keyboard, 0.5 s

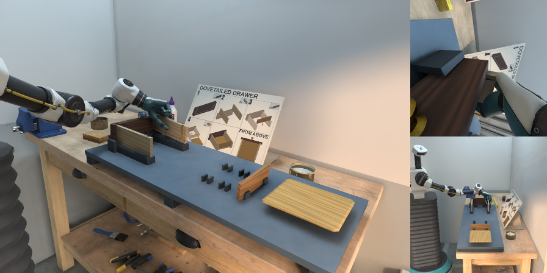R -135 337 1085, 59 68 -44, 59 0 81, 6, tips 15 35 124, 24 56 125, 7 56 125, -10 43 56, -22 41 52. Base. Camera 462, 1 32 95, 100 -4 0

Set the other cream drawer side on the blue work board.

> z19 thumb -4 -26 7 index 2 19 4 middle 0 17 4 ring 0 -1 3 little 1 -1 2
